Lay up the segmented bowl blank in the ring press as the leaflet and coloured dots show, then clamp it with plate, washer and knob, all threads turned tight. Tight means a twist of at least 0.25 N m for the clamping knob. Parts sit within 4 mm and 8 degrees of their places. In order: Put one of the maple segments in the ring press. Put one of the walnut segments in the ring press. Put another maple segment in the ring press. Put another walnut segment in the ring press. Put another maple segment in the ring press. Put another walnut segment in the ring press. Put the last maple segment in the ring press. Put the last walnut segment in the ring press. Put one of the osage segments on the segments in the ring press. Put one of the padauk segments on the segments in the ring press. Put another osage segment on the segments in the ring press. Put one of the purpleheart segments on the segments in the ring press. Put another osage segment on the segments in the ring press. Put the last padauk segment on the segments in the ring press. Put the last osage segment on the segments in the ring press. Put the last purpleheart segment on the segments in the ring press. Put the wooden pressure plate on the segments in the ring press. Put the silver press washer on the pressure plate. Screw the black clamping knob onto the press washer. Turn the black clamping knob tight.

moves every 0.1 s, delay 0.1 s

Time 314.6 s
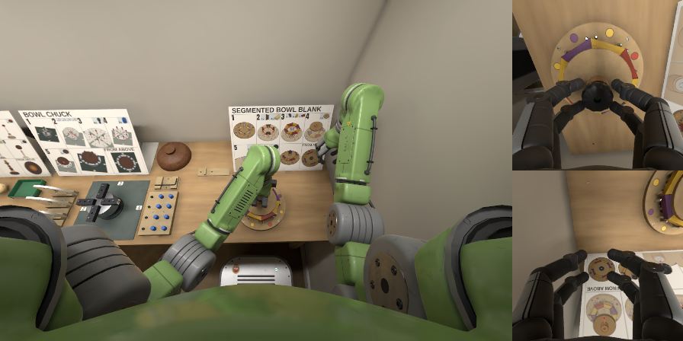C561 R567646344500600500400500499027t518478647i518521647m482521647r482479646e556610273 L506670316500600501482499598036t518526647i518473647m482474646r482526646e462628256 E500560

L500499499500443500500
L499499499500443500500
L499500499500444500500e501502502
L499500499500444500500
L500500499500444499500e500500501
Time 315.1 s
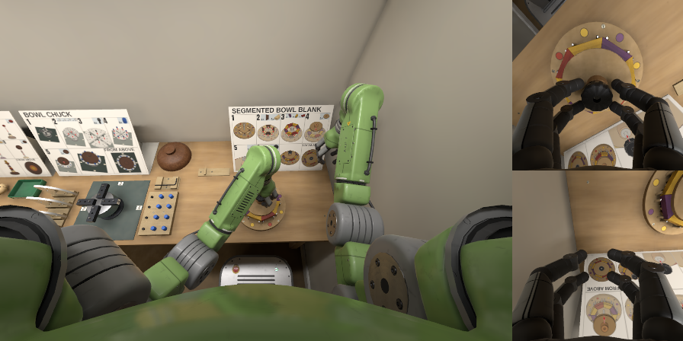C561 R567646344500600499400500499027t518478647i518521647m482521647r482479646e556610273 L506671316500600501406500535036t518526647i518473647m482474646r482526646e462632257 E500560

L500500499500444499500e500499500
L499500499500443500500e500499500
L499500499500443500500e500500501
L499499499500444500500e500500501
L499499499500444499500e500500500
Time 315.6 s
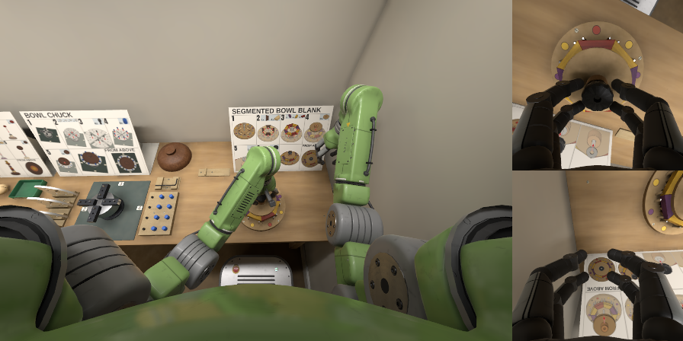C561 R567647344500600500400500499027t518478647i518521647m482521647r482479646e556610273 L506671316500600500416500446036t518526647i518473647m482474646r482526646e462632257 E500560

L500499499500443499500e500500500
L500499499500443500500e500500501
L499500499500444500500
L499500499500444500500
L500499500500447500500
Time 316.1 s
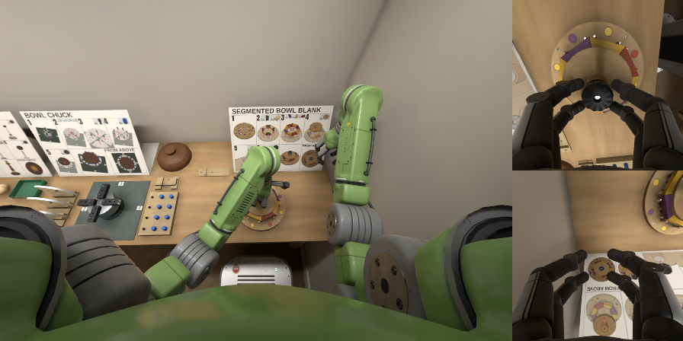C561 R567647344500600500400500499027t518478647i518521647m482521647r482479646e556610273 L506671316500600500504500400036t518526647i518473647m482474646r482526646e463634257 E500560

L500499500500466500500
hold
hold
Lt500496500i500503500m500502501r500498501
Lt500494500i500505500m500504501r500496501
Lt500494500i500505500m500504500
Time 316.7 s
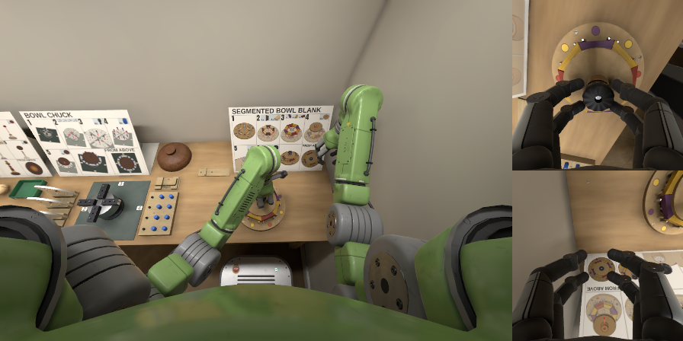C561 R567647344500600500400500499027t518478647i518521647m482521647r482479646e556610273 L506671316500600500533500406031t518523647i518476647m482475647r482525647e463635258 E500560

Li500505500m500506500r500494500
Lt500500499i500505500m500506500r500494500
Lt500497499i500501500m500501500r500497499
L499500499t500488496i500514495m500513495r500485494
Lt500480493i500524490m500523490r500474489
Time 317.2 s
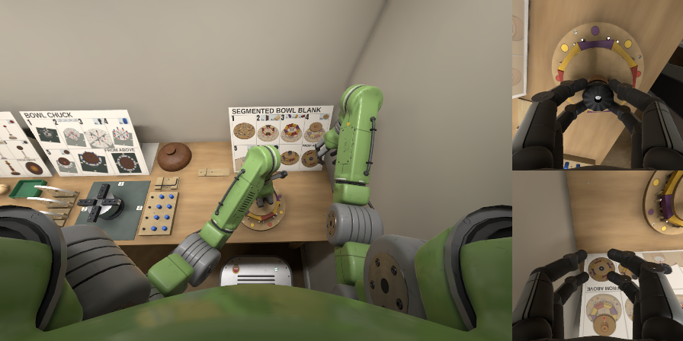C561 R567647344500600500400500499027t518478647i518521647m482521647r482479646e556610273 L506671316500600500533500406026t518521647i518479647m482479647r482522647e463635258 E500560

L499499499500503500500t500480492i500526489m500525489r500473488
L499499499500522500500t500480491i500526488m500526488r500473488
L499499500501544500500t499479490i500530486m500529486r500471486
L499499500501555500500t499479491m500528487
L499499499500556500500t499477490i500532484m500531485r500468484
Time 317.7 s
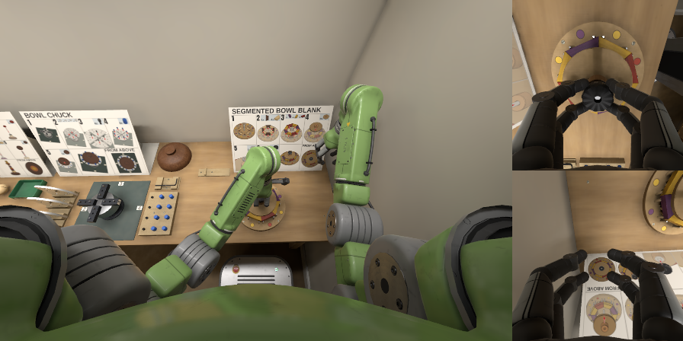C561 R567647344500600500400500499027t518478647i518521647m482521647r482479646e556610273 L506672316500600500471500404021t520518646i518481646m482481646r482519646e463633257 E500560

L499499499500556500500t499476488i500534482m500532483r500467483
L499499500500557500500
L499499499500557500500t498477489
L499498499500557500500
L499498499500557500500
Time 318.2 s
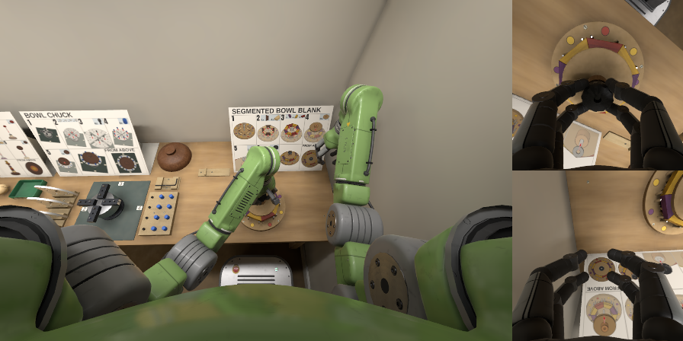C561 R567647344500600500400500499027t518478647i518521647m482521647r482479646e556610273 L506672316500600500403500476021t520518646i518481646m482482646r482518646e462629256 E500560

L499498499501556500500
L499498499501556500500
L499499499501557500500
L499498499500557500500
L499498499500557500500
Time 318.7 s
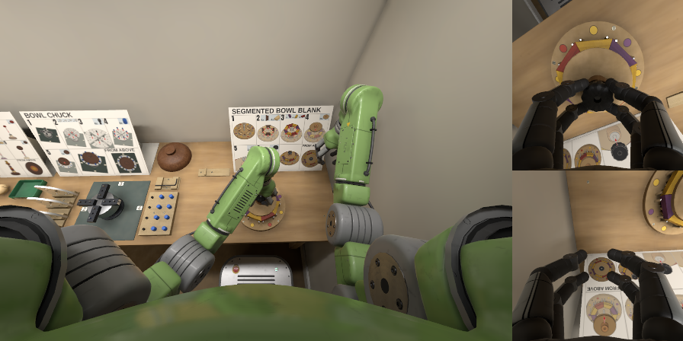C561 R567647344500600500400500499027t518478647i518521647m482521647r482479646e556610273 L506672316500600500422500563020t520517646i518481646m482482645r482518646e461625255 E500560

L499499499500558500500
L499499499500495500500
hold
Li501533483m501531484r501470485
hold
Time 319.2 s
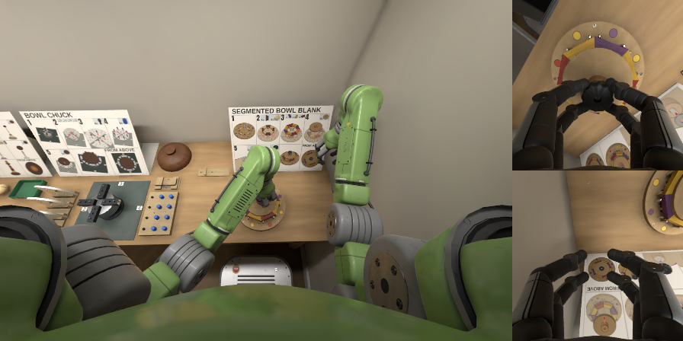C561 R567647344500600500400500499027t518478647i518521647m482521647r482479646e556610273 L506672316500600500434500575020t520517646i518481646m482482645r482517645e461625255 E500560

hold
L499499499500502500500i501533483m501531484r501470485
L499499499500505500500i501533483m501531484r501470485
L499499499500506500500i501533483m501531484r502470485
L499499499500507499500i502533483m502531484r502470485
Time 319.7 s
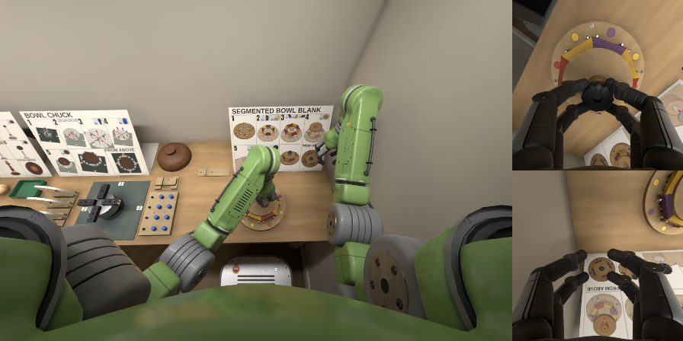C561 R567647344500600500400500499027t518478647i518521647m482521647r482479646e556610273 L506672316500600500440500580020t520517646i518481646m482483645r482517645e461624255 E500560

L499499499500508499500t497480491i502530485m502528486r502473487
L499499499500508500500t497478490i502533483m502531484r502470485
L499499499501508500500i502534482m502531484r502469485
L499499499501509500500i502534482m502531484r502469485
L499499499500508500500i502534482m502530484r502470485
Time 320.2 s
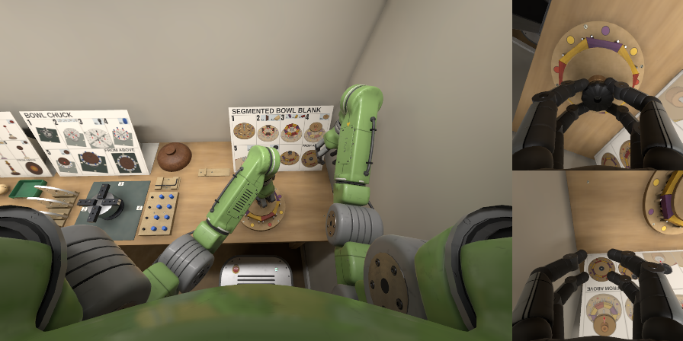C561 R567647344500600500400500499027t518478647i518521647m482521647r482479646e556610273 L506672316500600500449500586019t521516646i518481646m482483645r482518646e461624255 E500560

L499499499500506500500t496480490i502532483m502529485r502470485
L498499499500505500500t496480491i502532484m502528486r502471486
L499499499500505499500t496481491i502532484m502527486r502471486
L499499499500505499500i503532484m503527486r503471486
L499499499500506500500i503532484m503527486r503472486
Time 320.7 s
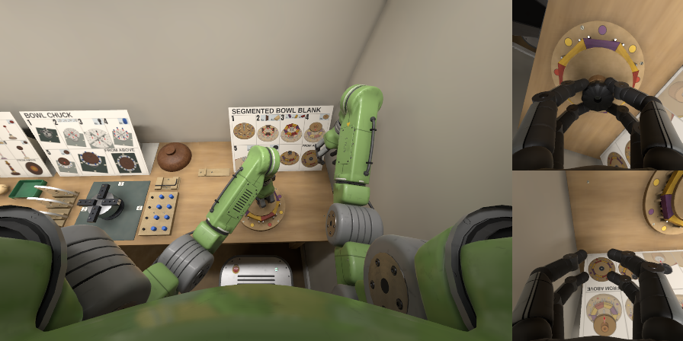C561 R567647344500600500400500499027t518478647i518521647m482521647r482479646e556610273 L506672316501600500454500589019t521516646i518481646m482483645r482518646e461624255 E500560

L499499499500506500500i503532484m503527486r503472486
L499499499500505500500i503532484m503527486r503472486
L499499499500505500500i503532483m503527486r503471486
L499499499500505500500i503532483m503527486r503471486
L499499499500506500500i503532483m503527486r503471486
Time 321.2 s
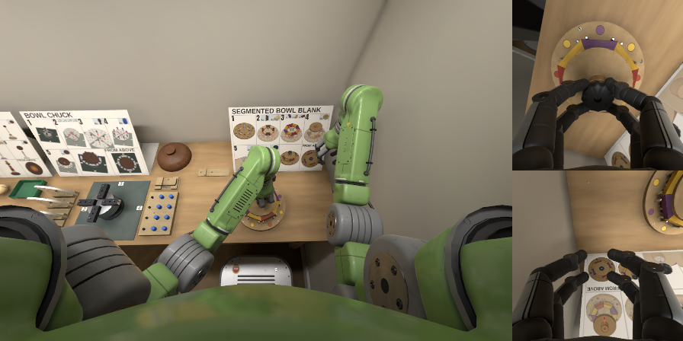C561 R567647344500600500400500499027t518478647i518521647m482521647r482479646e556610273 L506672316500600500458500591019t521516646i518481646m482483645r482518646e461623255 E500560

L499499499500499500500i503532483m503527486r503471486
Li503532483m504527486r504471486
Li504532483m504527486r504472486
Li504532484m504527487r504472487
Li504532484m504527487r504472487
Lt498490496i502517493m502515494r502485494
Lt500501500i500501500m500501500r500499500
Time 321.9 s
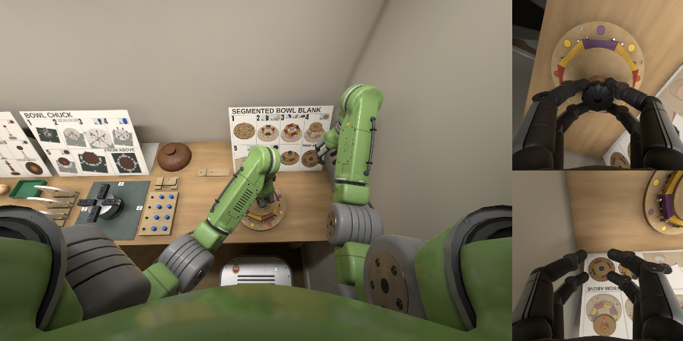C561 R567647344500600500400500499027t518478647i518521647m482521647r482479646e556610273 L506672316500600500456500590023t521518646i518479646m482482646r482520646e461624255 E500560

Li500499500m500499500r500501500
Lt500501500i500499500m500499500r500501500
Lt499502500i500499500m500498500r500501500
Lt499503500i500499500m500498500r500502500
Lt498509500i500493500m500492500r500508500
Lt498510500i500492500m500490500r500509500
Lt498507500m500490500r500507500
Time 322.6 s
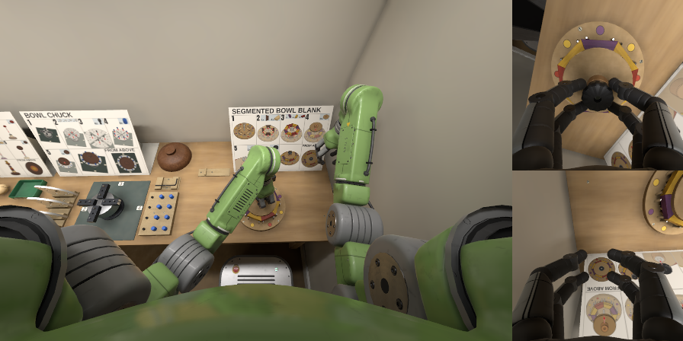C561 R567647344500600500400500499027t518478647i518521647m482521647r482479646e556610273 L506672316500600500457500590037t520526646i518473646m482475646r482526646e461623255 E500560

Lt499502500i500498500m500496500r500502500
L500497499i500501500m500500501
L500493499
L499486499
L499480499m500501500
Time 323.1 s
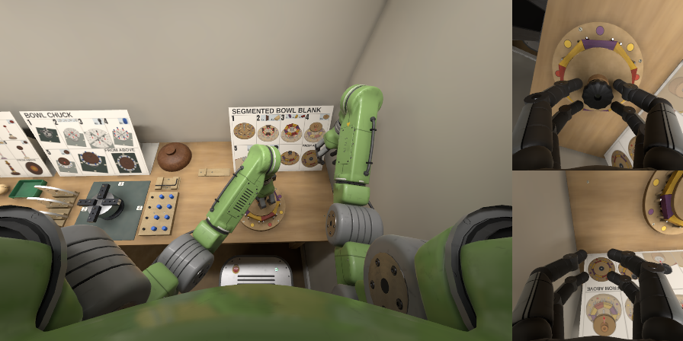C561 R567647344500600500400500499027t518478647i518521647m482521647r482479646e556610273 L506668316500600500457500590041t519528646i518472646m482472647r482528646e461622255 E500560

L495480500
L487484502
L473490506
L458494509
L446498512
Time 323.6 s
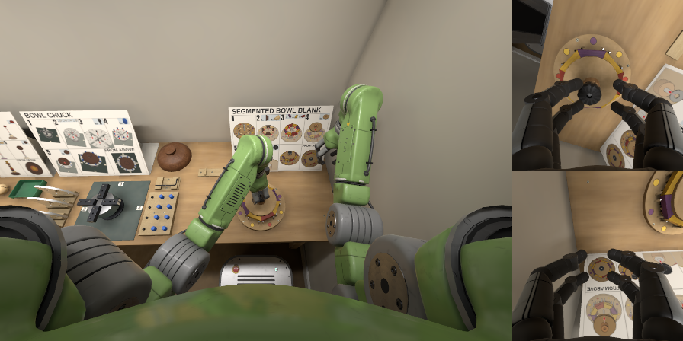C561 R567647344500600500400500499027t518478647i518521647m482521647r482479646e556610273 L493661319500600500457500590041t519528646i518472646m482472647r482528646e458618254 E500560

L439500514
L435501515
L434500516
L435501516
L435501516
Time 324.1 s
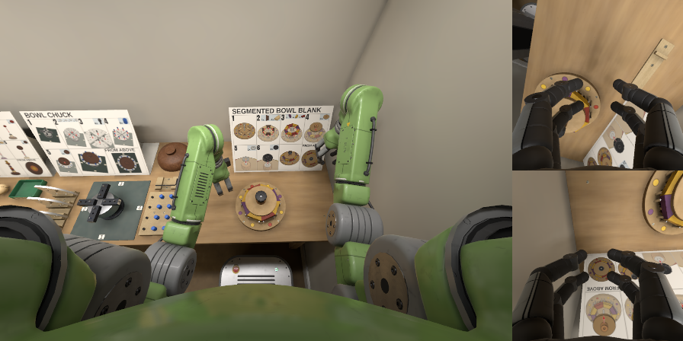C561 R567647344500600500400500499027t518478647i518521647m482521647r482479646e556610273 L462662327501600500457501590041t519528646i518472646m482472647r482528646e454617253 E500560

L438502514
L444503513
L456506510
L471509507
L484508503
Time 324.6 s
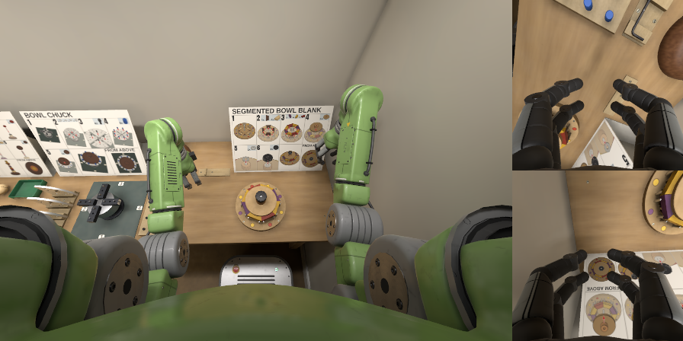C561 R568647344500600500400500499027t518478647i518521647m482521647r482479646e556610273 L436665333501600499457501590040t519528646i518472646m482472647r482528646e450616259 E500560

L494504500
hold
hold
hold
hold
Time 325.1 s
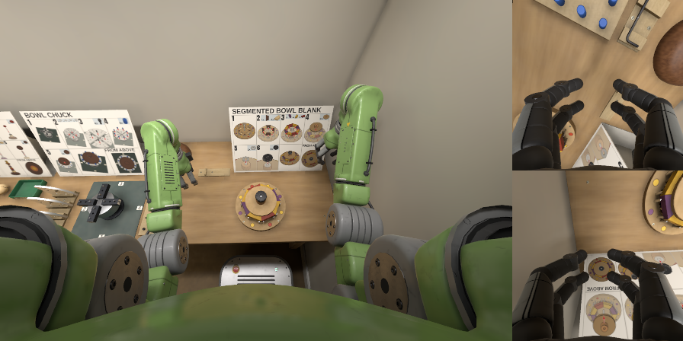C561 R567647344500600500400500499027t518478647i518521647m482521647r482479646e556610273 L435666333500600500457500590040t519528646i518472646m482472647r482528646e449617259 E500560

hold
hold
hold
hold
hold
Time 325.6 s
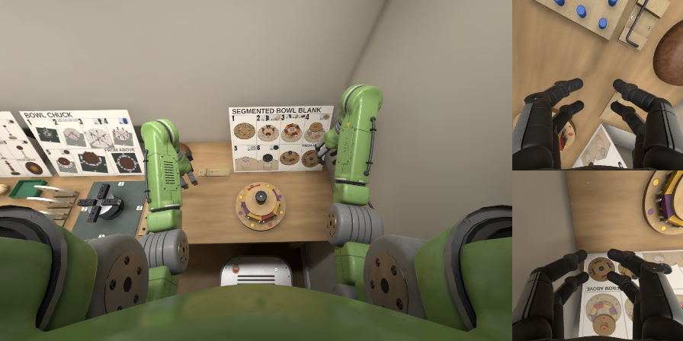C561 R567647344500600500400500499027t518478647i518521647m482521647r482479646e556610273 L435666333500600500457500590040t519528646i518472646m482472647r482528646e449617259 E500560

hold
hold
hold
hold
hold
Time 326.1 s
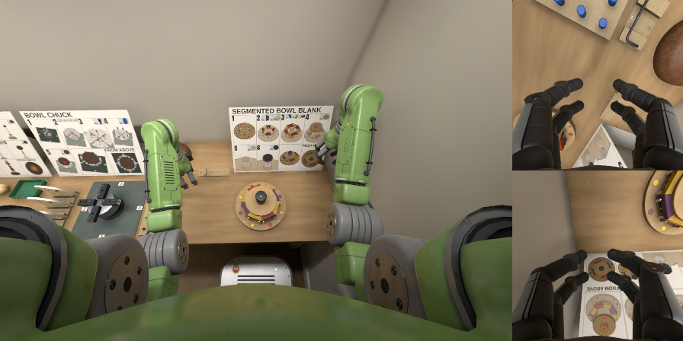C561 R567647344500600500400500499027t518478647i518521647m482521647r482479646e556610273 L435666333500600500457500590040t519528646i518472646m482472647r482528646e449617259 E500560

done
